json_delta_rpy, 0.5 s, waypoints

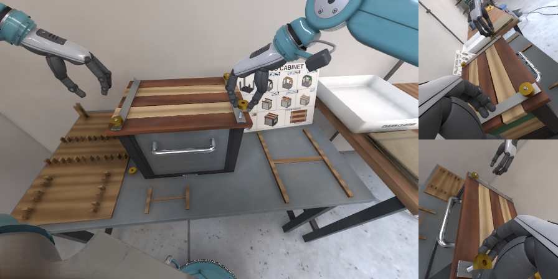R 513 61 326, 0 -1 -100, 8 100 -1, 21, tips 15 28 124, 24 63 126, 6 65 125. L 406 440 341, 1 0 -100, -64 77 0, 38, tips 15 -20 124, 24 -73 125, 6 -73 125. Base. Head 20 49. Camera 170 28 562, 62 23 -75, 35 -94 0

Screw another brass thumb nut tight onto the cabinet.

{"right": {"position": {"x": 0.1, "y": 0.3, "z": -9.4}, "rotation": {"roll": 0.2, "pitch": -0.2, "yaw": 0.0}, "grip": 0.07, "thumb": {"thumb_x": 1.4, "thumb_y": 13.0, "thumb_z": -3.2}, "index": {"index_x": -1.3, "index_y": -7.3, "index_z": -2.0}, "middle": {"middle_x": 0.6, "middle_y": -5.5, "middle_z": -1.9}}, "left": {"position": {"x": -0.1, "y": -0.5, "z": 0.4}, "grip": 0.39, "thumb": {"thumb_x": -0.3, "thumb_y": 0.5, "thumb_z": 0.0}, "middle": {"middle_x": 0.1, "middle_y": -0.4, "middle_z": 0.1}}, "base": {"forward": 0.1, "left": 0.0, "turn_left": 0.0}, "head": {"pan": -0.1, "tilt": 0.0}}
